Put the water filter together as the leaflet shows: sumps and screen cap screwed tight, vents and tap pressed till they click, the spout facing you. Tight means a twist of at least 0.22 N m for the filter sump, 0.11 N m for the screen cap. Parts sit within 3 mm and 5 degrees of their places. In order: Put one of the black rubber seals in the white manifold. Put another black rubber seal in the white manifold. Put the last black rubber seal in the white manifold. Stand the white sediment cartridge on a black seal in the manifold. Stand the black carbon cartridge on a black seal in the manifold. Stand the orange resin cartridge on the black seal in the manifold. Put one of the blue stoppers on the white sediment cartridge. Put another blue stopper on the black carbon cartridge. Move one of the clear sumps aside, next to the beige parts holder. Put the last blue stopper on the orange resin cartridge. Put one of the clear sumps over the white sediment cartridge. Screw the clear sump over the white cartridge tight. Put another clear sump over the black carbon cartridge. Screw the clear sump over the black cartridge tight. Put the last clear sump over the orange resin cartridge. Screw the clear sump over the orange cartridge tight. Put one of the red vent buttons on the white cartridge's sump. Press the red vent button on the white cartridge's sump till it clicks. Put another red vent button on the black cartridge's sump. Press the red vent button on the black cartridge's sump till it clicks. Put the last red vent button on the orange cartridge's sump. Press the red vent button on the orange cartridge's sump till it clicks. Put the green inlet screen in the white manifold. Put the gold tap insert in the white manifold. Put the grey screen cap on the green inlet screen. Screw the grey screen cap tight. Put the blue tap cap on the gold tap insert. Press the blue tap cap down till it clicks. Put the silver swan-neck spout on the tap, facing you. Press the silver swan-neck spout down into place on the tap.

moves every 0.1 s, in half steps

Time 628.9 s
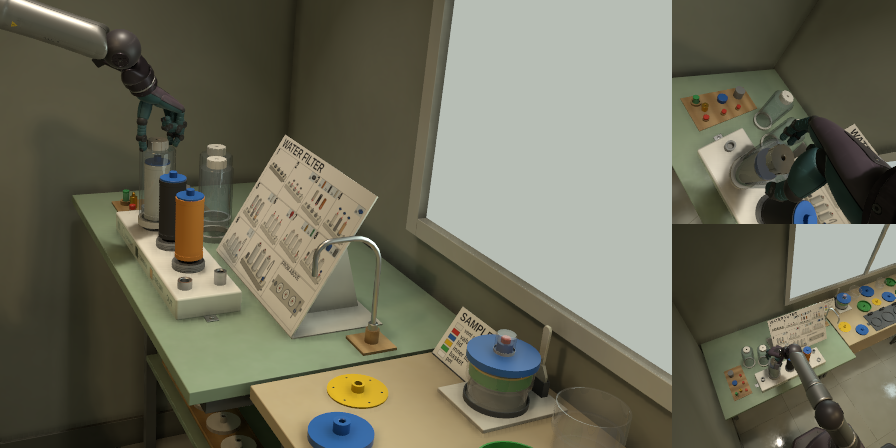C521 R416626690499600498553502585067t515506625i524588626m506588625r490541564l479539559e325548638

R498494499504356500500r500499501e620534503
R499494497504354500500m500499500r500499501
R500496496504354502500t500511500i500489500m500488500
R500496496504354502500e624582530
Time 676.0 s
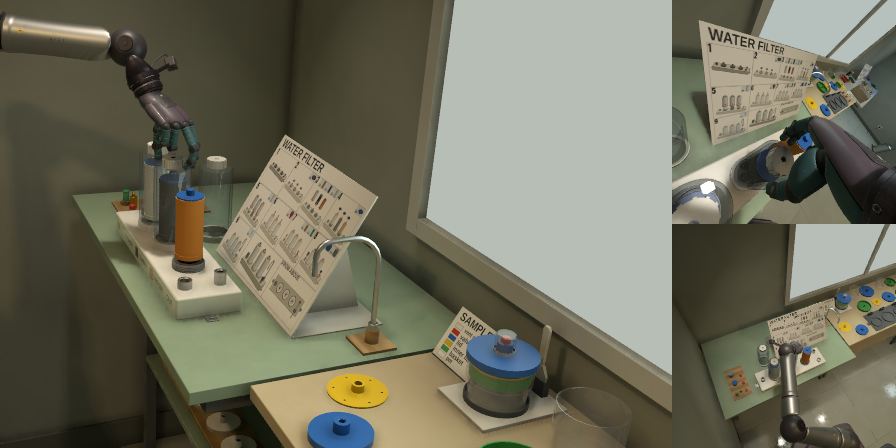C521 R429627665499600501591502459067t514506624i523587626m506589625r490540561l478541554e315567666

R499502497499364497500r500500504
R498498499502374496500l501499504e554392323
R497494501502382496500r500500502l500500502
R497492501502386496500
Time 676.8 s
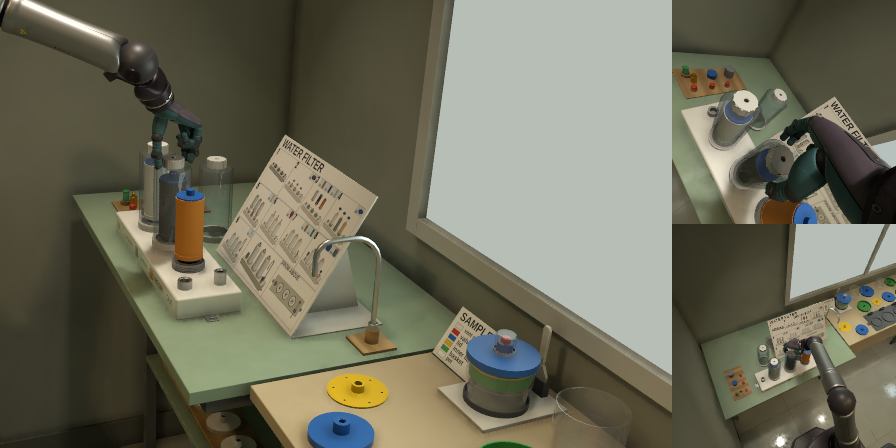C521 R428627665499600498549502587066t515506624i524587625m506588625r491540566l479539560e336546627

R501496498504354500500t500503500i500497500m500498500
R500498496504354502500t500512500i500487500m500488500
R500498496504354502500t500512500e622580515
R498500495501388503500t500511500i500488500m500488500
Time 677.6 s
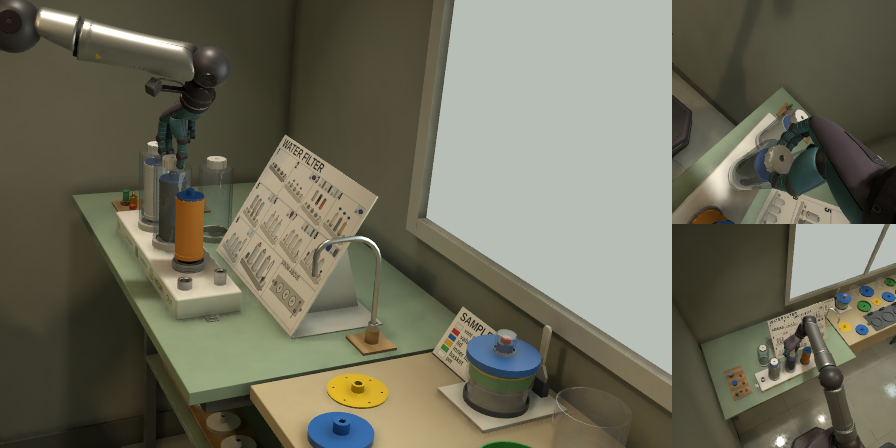C521 R429627665500600499441501581037t515520625i524572626m507572626r491540566l479539560e363561629

Rt502516496i499491498m499491497r500500497l500500497
R499498497t502526493i499486497m499487495l501500497
Rr500500497
R499498497500532500500t502525493i499486496m500486495r500500497l501501498
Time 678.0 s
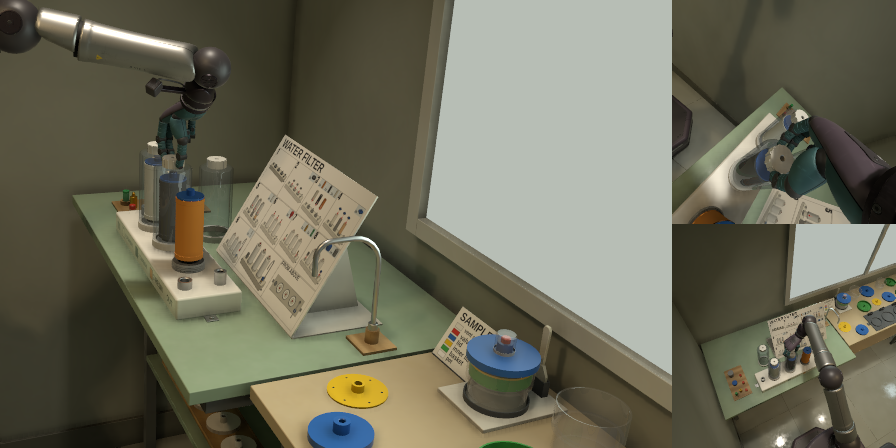C521 R429627665500600499441500581034t515521624i524571625m506570625r491540563l479539557e363561629

R498498499500580500500i498486497l500500498
R498498499501620498500m500487496r499500497l500500498
R499498497501638498500r499500497l500500498e386432491
R499498497501642498500
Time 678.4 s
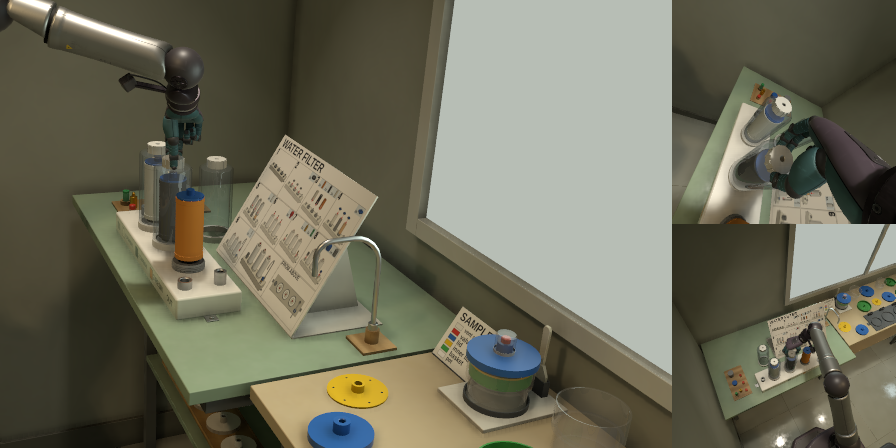C521 R429627665500600499496501600034t514521624i524570625m506570625r490540560l479540554e350551627

R499498497500644500500i498488497r500501497l500501498
R497498496501636498500
R496498498501624498500e405480519
R498500499499614497500m500488496r500501499l500501499
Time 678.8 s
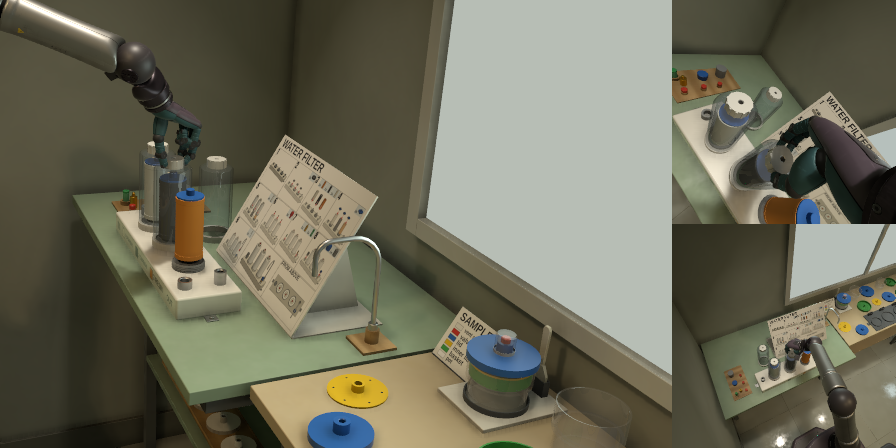C521 R429627664499600500570501571034t513521624i524570625m506570625r490541557l478541552e331545627

R498500499498610499500t505524494e424518582
R498500499498610499500
R498500499498614499500t505523494r500502499
R499498502496626498500e441618686
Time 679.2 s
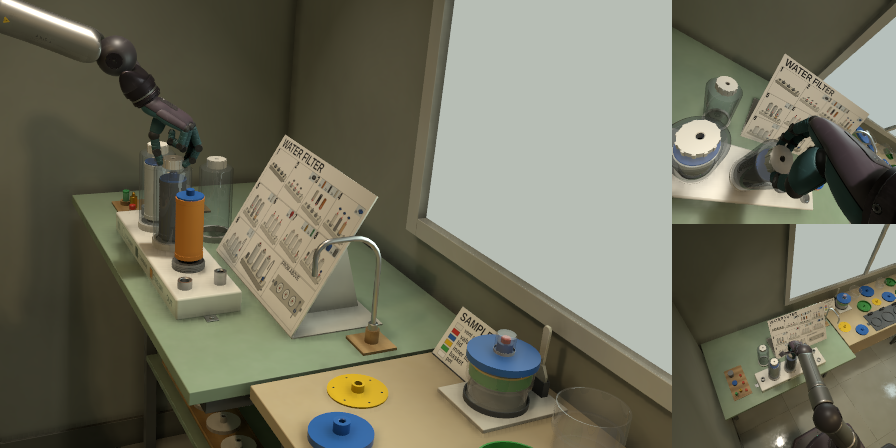C521 R429627664499600502599501512034t514521624i524570625m506570625r490542556l478542551e319550644

R499498502496636498500
R498498504496644498500
R499498502496646498500
R499498502497646501500
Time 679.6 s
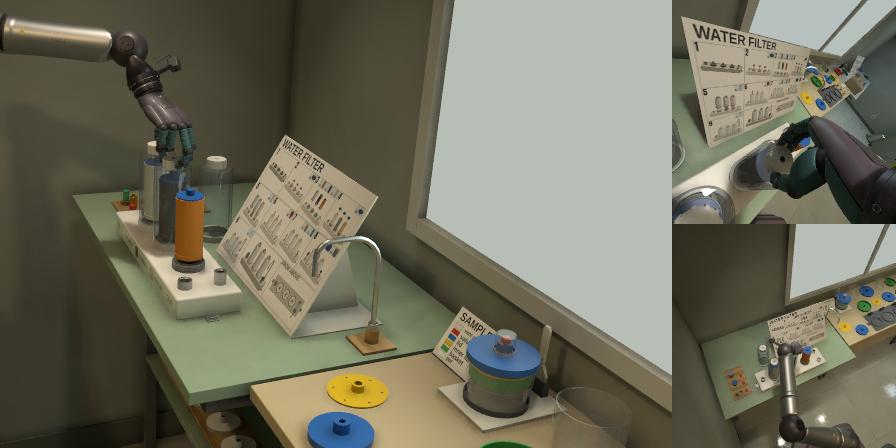C521 R429627664500600502582501443034t514521624i524570625m506570625r490543556l478542551e317575672

R499500502497622501500t503513498i499494499m500494498e603600544
R500500500497576501500t501501500i500499500m500499500
R500498500499512502500t501498500i500502500m500501500
R500498500499442502500t502496500i500504500m500503500
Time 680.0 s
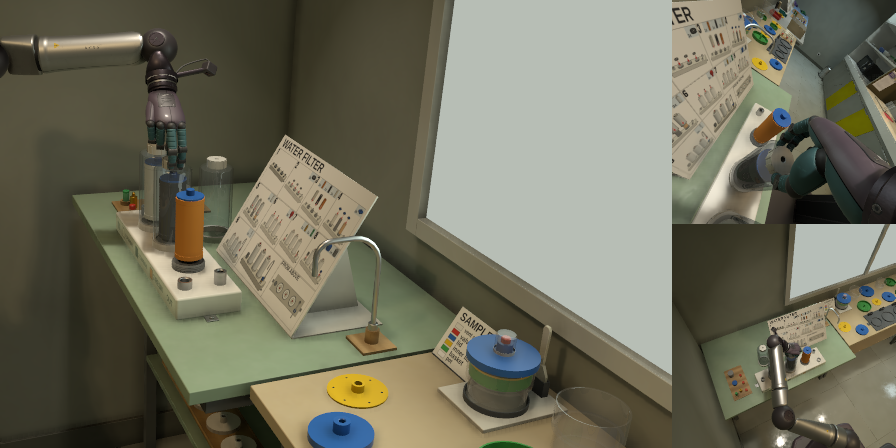C521 R429627664501600500533500405037t512519624i524570626m506571626r490543556l478542551e329587678

R497498501499390502500t502492500i500510500m500509500r500499502l500500501
R496498500499364502500t502485500i500516500m501518499r500498504
R496500498498356499500t501489500m501513499r500497505l501498505e436366402
R497502496498354499500t501495500i499507500r500499506l500499503
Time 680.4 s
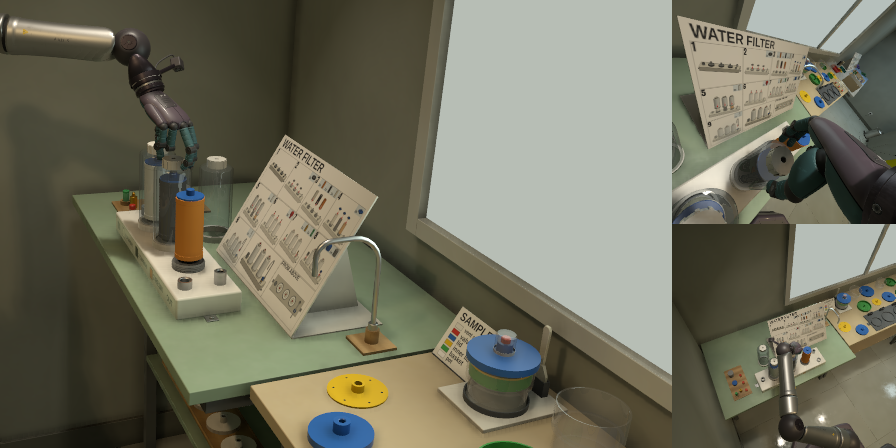C521 R429627665499600501581501441061t514508624i524583626m506585625r490541559l478541552e316569668

R497504496499360497500l501497504
R496500498501370498500r500500504l501498503
R498496499501380498500l501499503e562414334
R497492501502384496500
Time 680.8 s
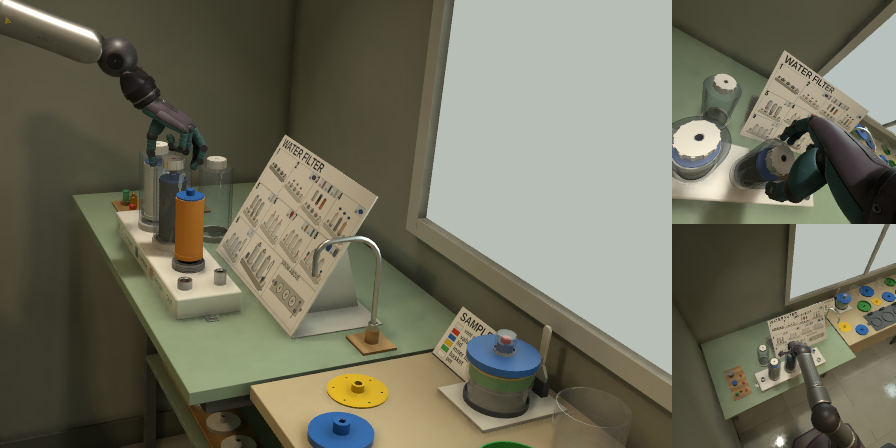C521 R429628664498600500597502526067t515506624i523588626m507588625r490540565l479538558e322547639

R497492501502386496500r500500501
R498490499502382496500l500501501e575496442
R500492500503372499500e590516474
R500494500503362499500e607534492
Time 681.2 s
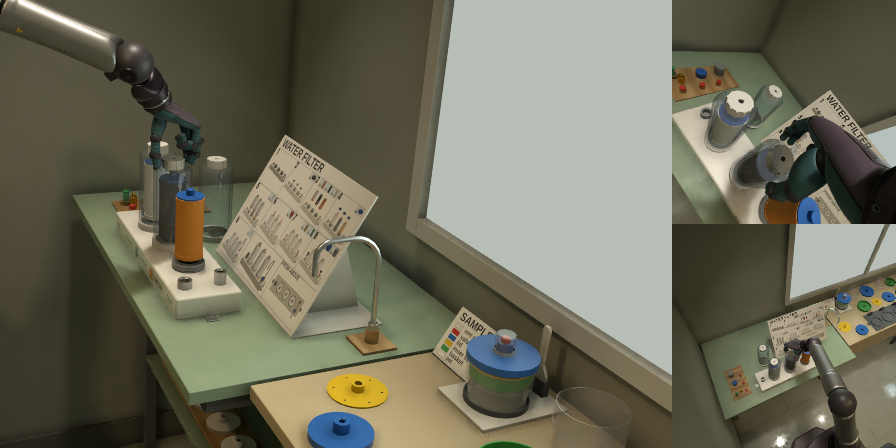C521 R428628664499600499565502576067t515506624i523588626m507588625r490540566l479539559e334545627

R500498500504356500500
R501498498504354500500t500509500i500493500m500492501
R500498496504352502500t500512500i500490500m500488501
R498498495503368504500t500512500i500489500m500488500e611576516
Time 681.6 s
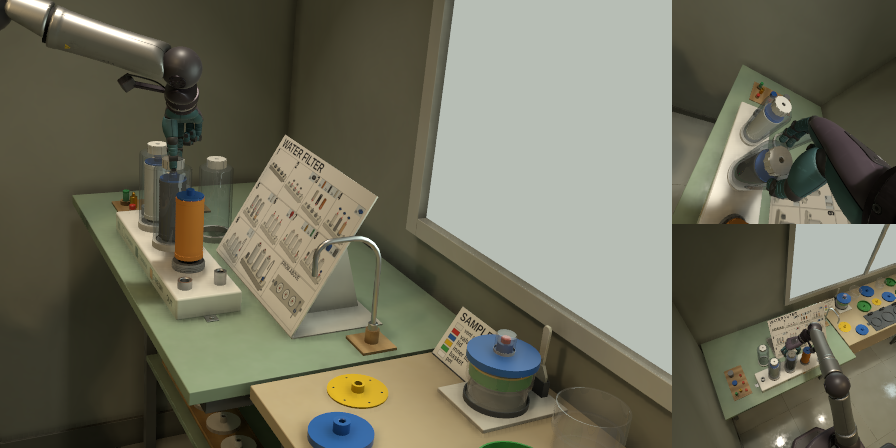C521 R429627665501600499475501597053t515513624i523581626m507581626r490540566l479539559e354554627

R498498495503412504500t500510500i500488500m500487500
R497500496501472503500t500509500i500489500m500494500
R497500496500542500500t500501500i500494500m500495500
R497500496500596500500t500504499i500496499m500497499
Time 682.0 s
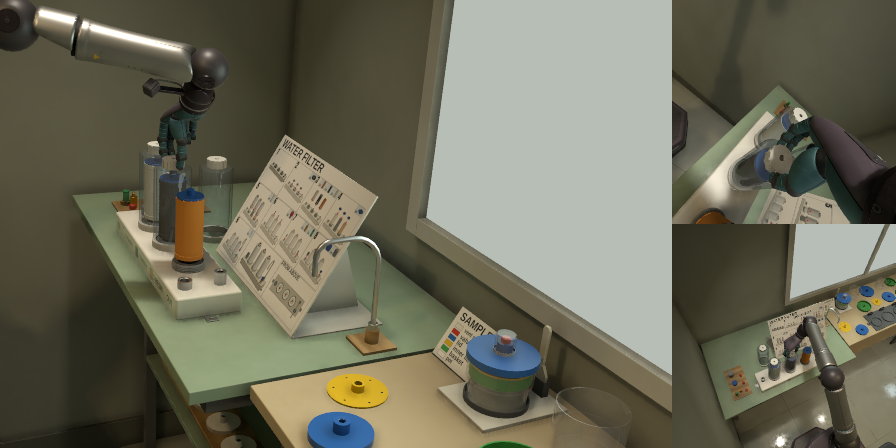C521 R429627665500600500450500586037t514520625i524571626m507571626r490540566l479539559e361559628

R497500496500626500500t502514497i499492498m499492497r500500497l500500498
R497500496500638500500t504525494i498489497m499489496e385438493
R497498496500642500500t505526493i498488497m499488496r500500497l501500497
R497498496501638498500t505527493i498486497m500487496r500500497
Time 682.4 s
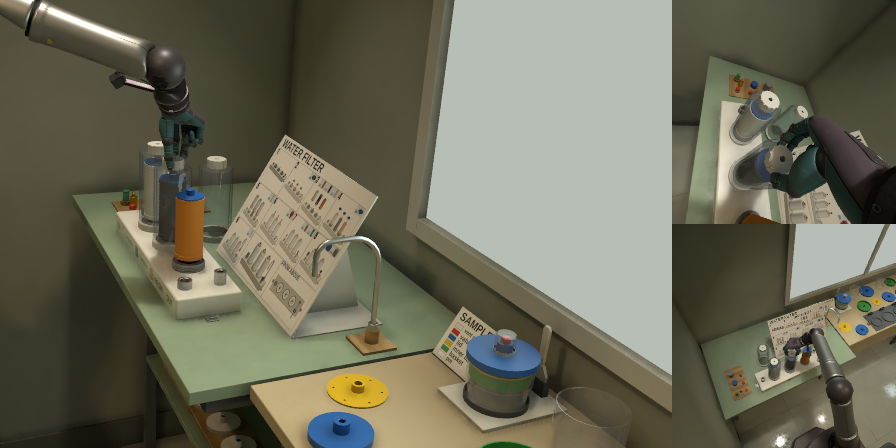C521 R429628664499600499526501597034t514521624i523570626m506570625r490540563l479539557e343548626

R496498498501626498500l501501498
R498498499501614498500r500500497l500500498e415484526
R497500501501608498500t505525493r500500497l500500498
R497502501498608499500t505524493l500500498
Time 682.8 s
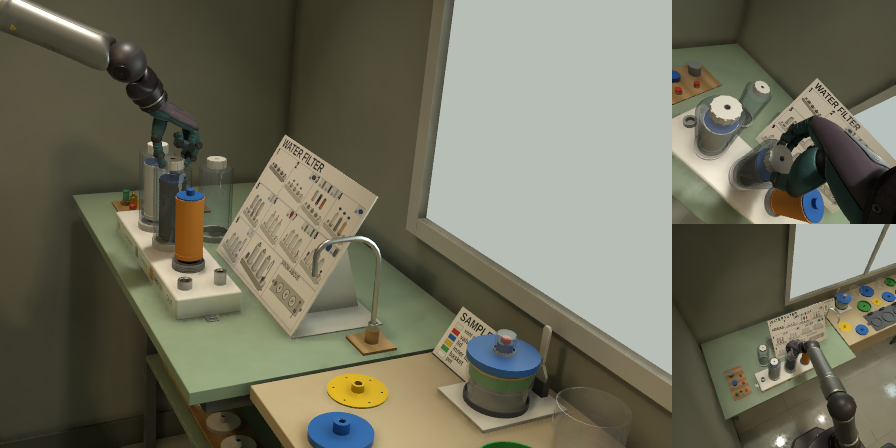C521 R429628664499600500579501562034t514521624i524571626m506570625r491540560l479540555e327544629

R497502501498610499500t504522494i499487496m499488496r499501497l500501498e429546625
R499500502498618499500m499489496l500501498
R498498504496628498500i499488497
R498498504496636498500t504525494i498488497r500501499l500501499e471652685
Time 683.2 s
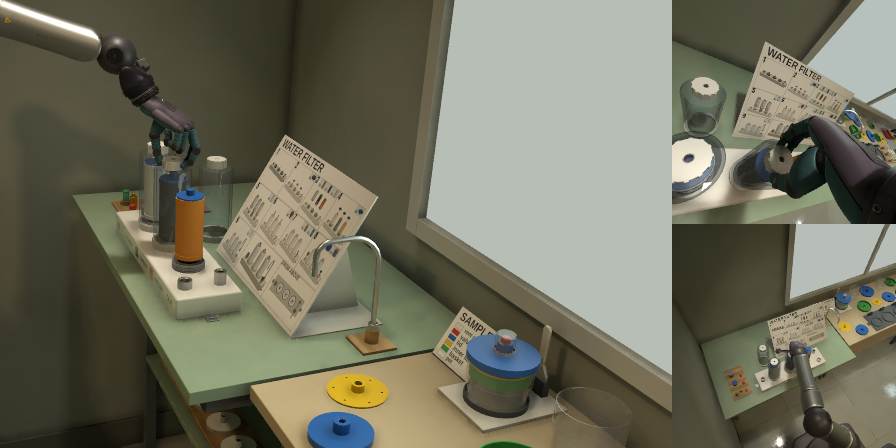C521 R429628664499600502599502489034t514520624i524569625m506569625r490541557l479541552e316555653

R498498504496640498500t505526493m500489497l500501499
R498498504496642498500
R501498503498638499500t504521495i499490498m500491497r500501499
R501500503497600501500t502508499i500496499m500496499r500501500
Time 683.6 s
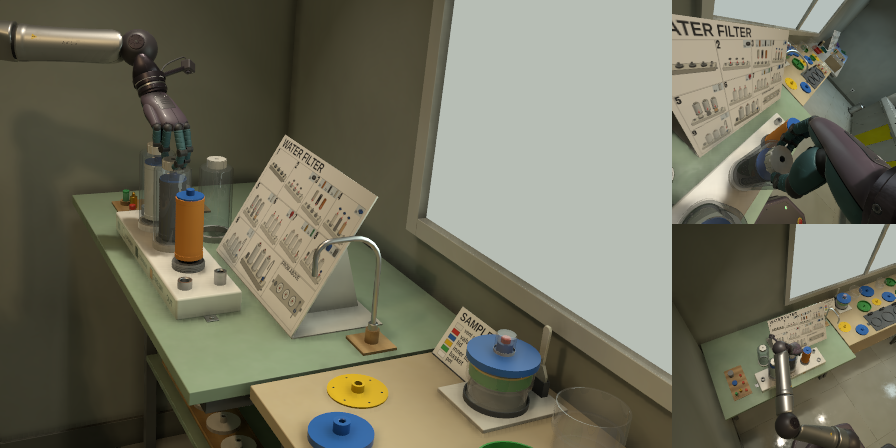C521 R429628664501600501558500418034t512521624i524570625m506570626r490542556l478542551e322580675

R500500500497548501500t502499500i500501500m500500499r500499500
R498498499499482502500t505497500i500503500m500501499
R496498498499430502500t504495500i500505500m499503499e444456482
R496498498500398500500t502485500i500516500m500515500r500499504l501498502
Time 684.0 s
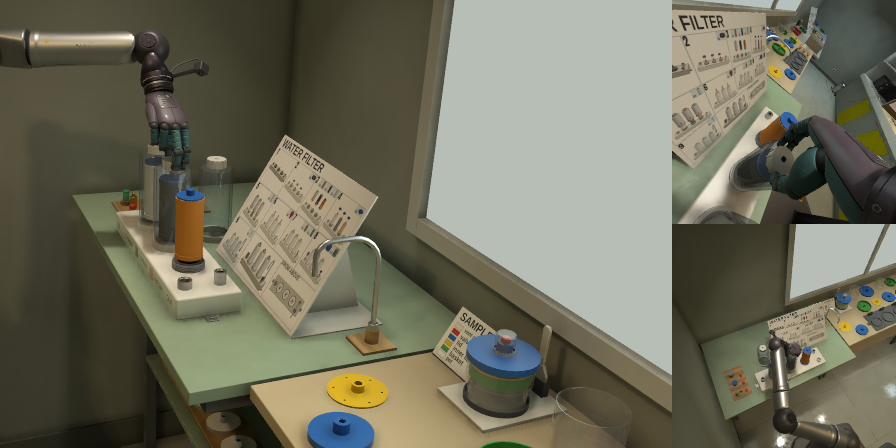C521 R429628664500600500554500416040t514518624i524573625m506573625r490541556l478542551e323581676

R498498499500386500500t501487500m500517500l500499503
R499500497500382500500t501492500m501511500r500500507l500498506
R499500497500380500500t501510500i500494500m501494500r500500507l500499507
R499502497501380498500t500515500i500488500m500488500
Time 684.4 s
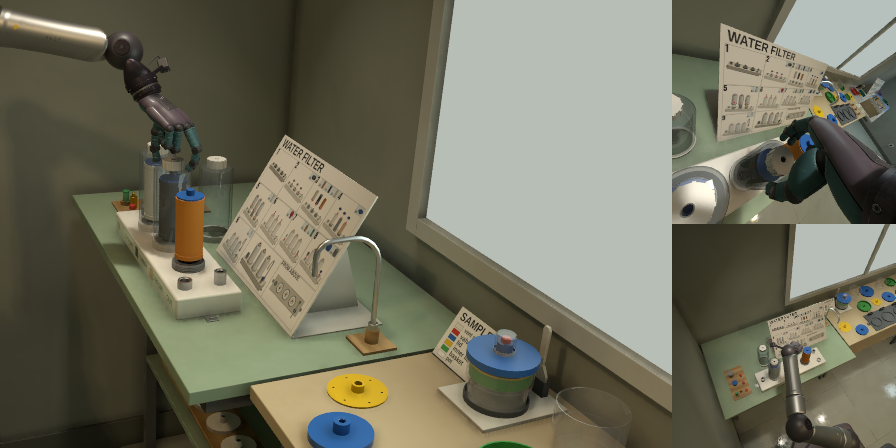C521 R429628665499600501592501461066t515506624i524586626m506588625r490540562l478540556e315562661

R498500499501386498500t500514500i500489500m500488500e538392342
R498496499500418496500t500511500i500488500m500488500
Rt500501500i500498500m500499500
Rt500510498i499497499m500498499r500500498l501500498
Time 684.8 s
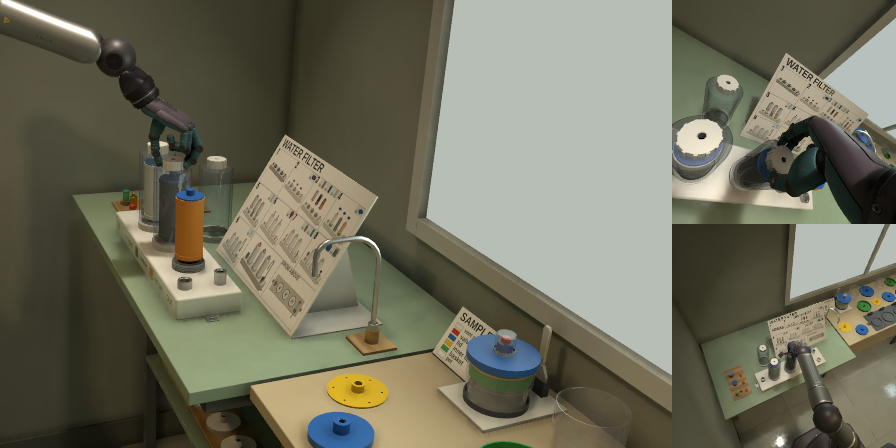C521 R429628665499600500598501520037t517520625i524572626m506572625r490540566l478539560e320548640

R499496497t500519495i499493498m500495497r500500497
Rt500523494i499491498m500492497r500500497l501500497
Rt500525493i499488497m500490497r500500497
Ri499487497m500488497r500500497l501500497
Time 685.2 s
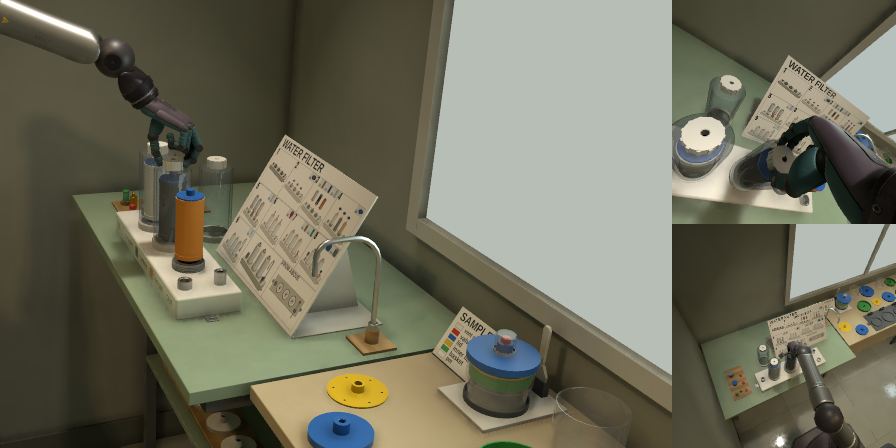C521 R428628665500600500597500523035t517522624i524571625m506572624r490540563l479539557e320547639

R502496496500502500500r500500497
R502496496500514500500t500525493r500500497l500500498
R502496496500530500500r500500497l500500498
R500496496500544500500
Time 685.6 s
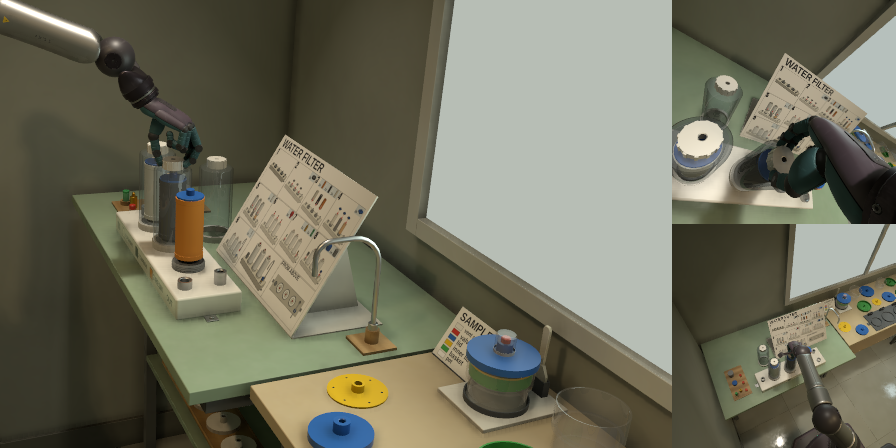C521 R428628665500600500598500519034t517522624i525570625m507571625r491540560l479539554e319549642

R500496496500550500500t502526493r500501498l500501498
R501496494500550500500
R501496494500550500500t508525493i498490498r499501499
R502496492500542500500
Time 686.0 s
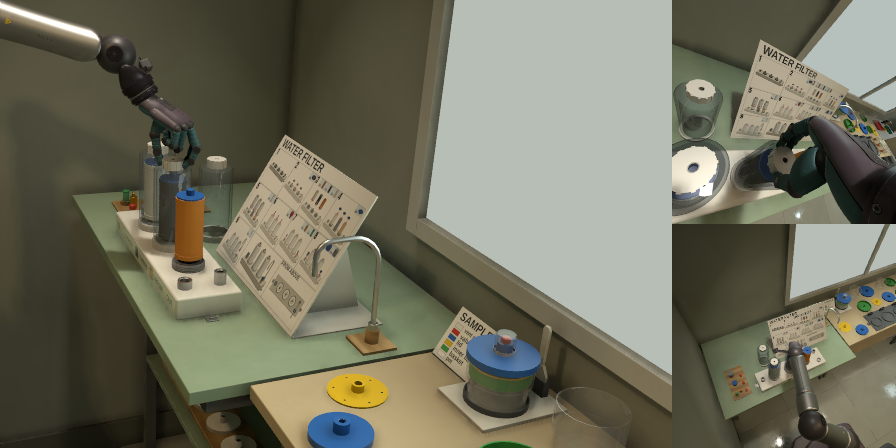C521 R428628665500600500600500491034t511522624i525569625m508572625r491541557l479540552e315556654

R499498493500532500500t510525493r499501499l500501499
R499498493500524500500
R499498497500494500500t512525493m498488496r500501499
hold
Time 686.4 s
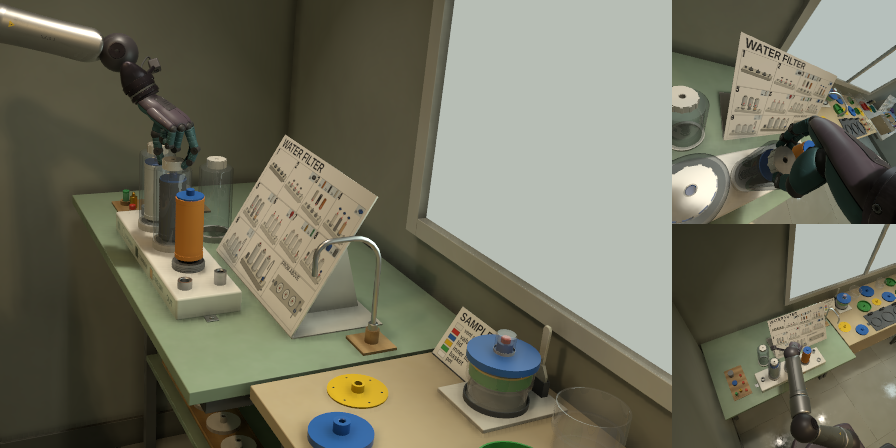C521 R429628665500600500597500476033t511522624i525569625m508572625r490541556l478541551e314560659

hold
R499498497500498500500t512526493i497490497r500502499
hold
R500498496500506500500
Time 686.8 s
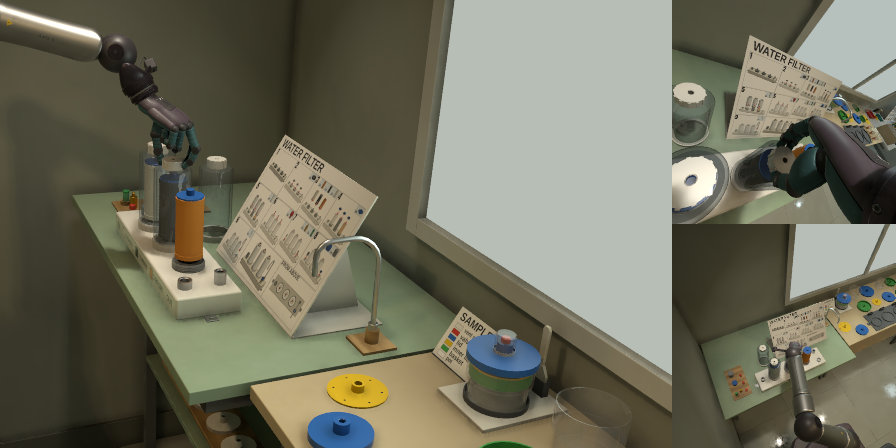C521 R429628665500600501598500482034t513522624i524569625m507572625r490543556l478541551e315558657

R499498493499516502500t512525492
R500496491499520502500
hold
R500496491500510500500
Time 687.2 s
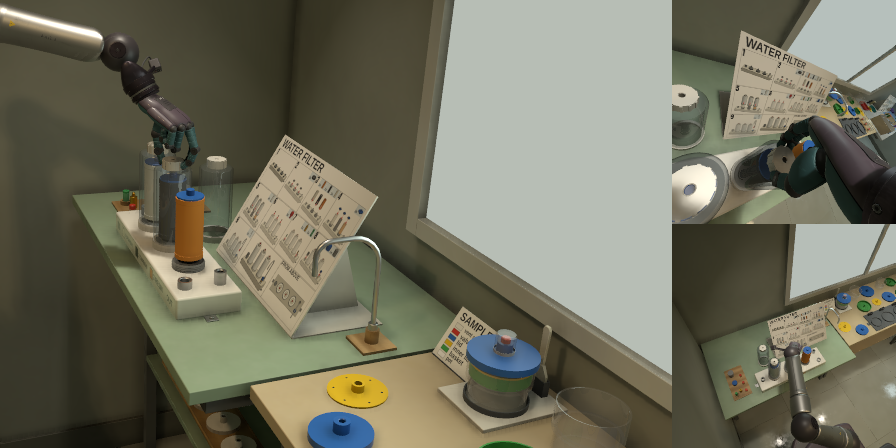C521 R429628665500600500597500474034t515522624i524570625m507572625r490543556l478541551e314560659

hold
hold
hold
R499498497500500500500t511525492i498488497m499488496
hold
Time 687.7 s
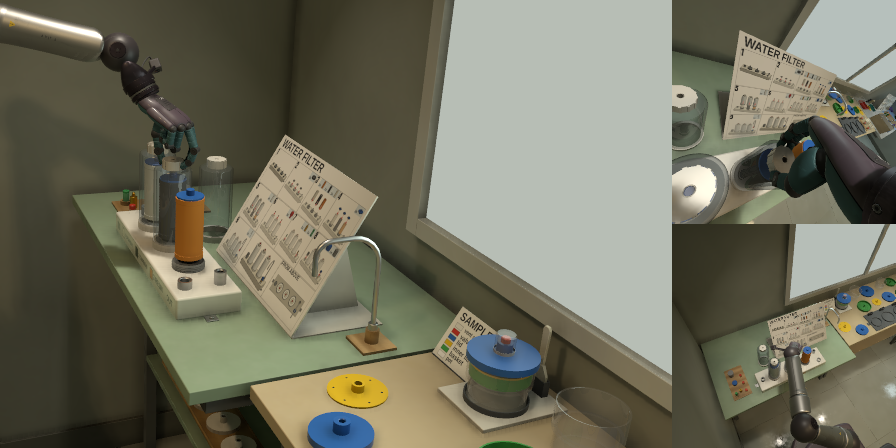C521 R429628665500600500597500474033t516522624i524570625m507572625r490543556l478541551e314560660

hold
hold
R499498497500500500500
hold
hold
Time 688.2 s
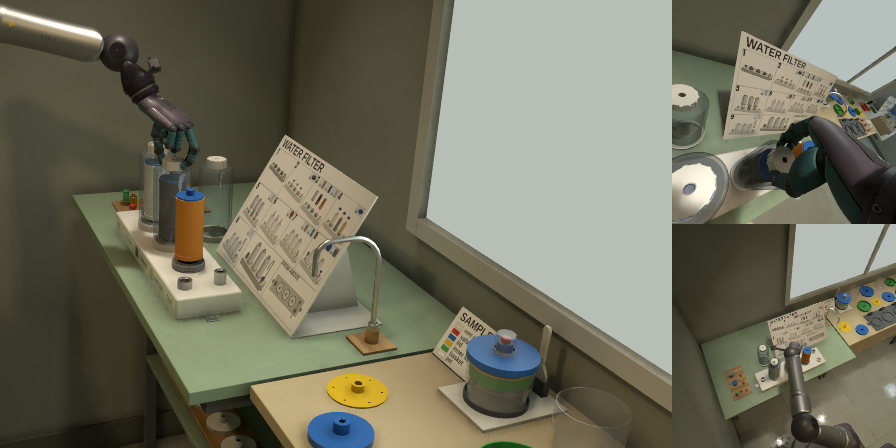C521 R429628665500600500597500475033t517523624i524570625m507572625r490543556l478541551e314560659

hold
R500498496500504500500t508519495i498491498m499491497
R499496493t503507499i499497499m500497499
Rt500499500i500501500m500501500
R499496493500504500500t500497500i500503500m500503500
